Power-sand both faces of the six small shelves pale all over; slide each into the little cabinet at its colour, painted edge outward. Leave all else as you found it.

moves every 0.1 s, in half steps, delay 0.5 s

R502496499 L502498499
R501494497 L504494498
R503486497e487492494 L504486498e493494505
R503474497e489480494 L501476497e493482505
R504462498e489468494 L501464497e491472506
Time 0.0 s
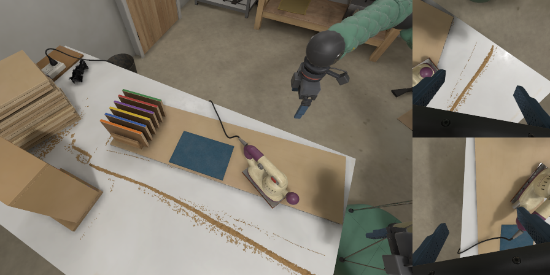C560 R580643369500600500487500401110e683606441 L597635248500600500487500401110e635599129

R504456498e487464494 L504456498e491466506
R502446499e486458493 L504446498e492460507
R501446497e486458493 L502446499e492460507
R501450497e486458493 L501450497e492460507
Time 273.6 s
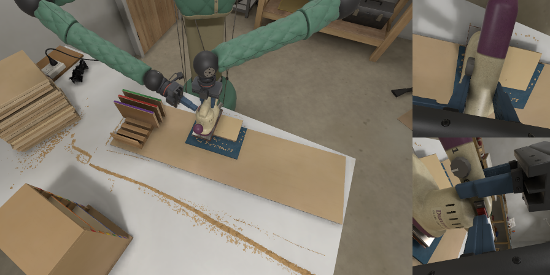C560 R492671385582522447519403488000e347595458 L503676395501600499594499465034e617595444

R511496511
R492498516
R473498519e475516523
R476496514e480514519
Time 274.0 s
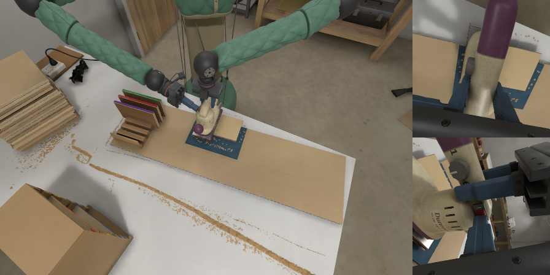C560 R493671387581522446519403488000e348594458 L503676395501600499594499466034e617595444

Re493514505
hold
hold
R504496509502506499510 L500502506
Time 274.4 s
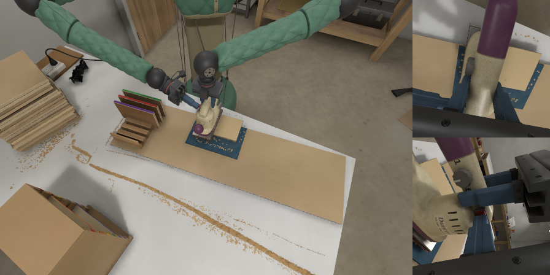C560 R492672389581522446519403488000e345594460 L503676395501600499594499466034e616594444

R502496521503514501500 L500494506
R503496535503526503500 L500480506
R504496548504538505509 L502464506
R504498557505544507500 L514450498501500502500
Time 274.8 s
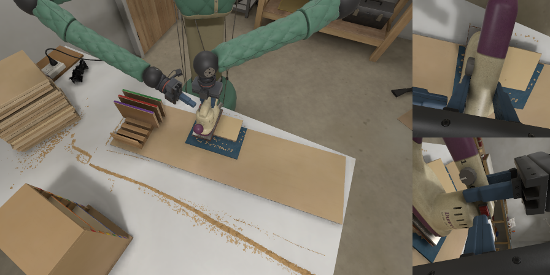C560 R489671390582522447519403488000e344594461 L503676395501600499594499466034e616595444

R503500561507548506509 L534450488
R509504559507548506500e576506441 L563466474
R516508556507548506511e588522434 L586478461
R538514545506546504500e609538423 L603486450
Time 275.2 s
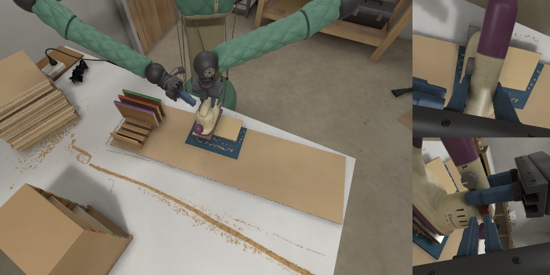C560 R489671394576524439518403484010e347589459 L503676395501600500594499465034e617594444

R560518536505546502513 L608488448
R583526529503546501500 L612488446
R599530525503544501513 L611488449
R609532523502544499500 L611486449e532504521
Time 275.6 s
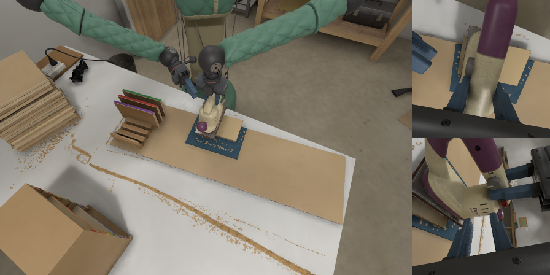C560 R490672407547530417514405473037e363585446 L512669391500600500594500465034e625591448

R609532523502544499512 L609486449e526508517
R606532522502542499500 L607486450e525508518
R601530521502540499510e658580490 L598486454e513508512
R579526520502532499500e657502488 L575488466e508510503
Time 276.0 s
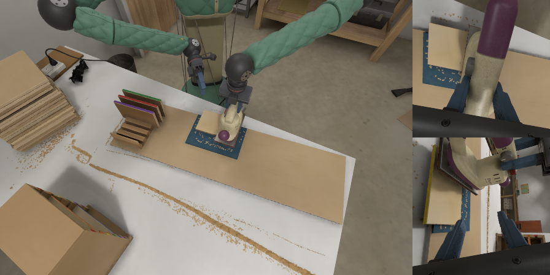C560 R503677413518534408506406466062e393599430 L534669379500600500594500465034e636592455

R560512515502524499500e651428489 L550484475e497506497
R545510510500520500503e632420496 L534486484e493508494
R537510511502516499500e603450504 L527486487e492510490
R527508508502512499500e571472506 L521486489e491510489
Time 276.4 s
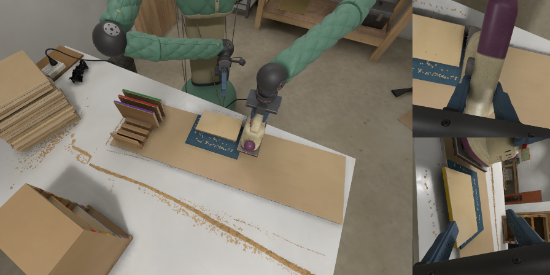C560 R526684417489536407495407464086e429619424 L558669368500600500594500465034e644592461

R517504506502508499500e543488506 L512486493e489508494
Le487502490
hold
hold
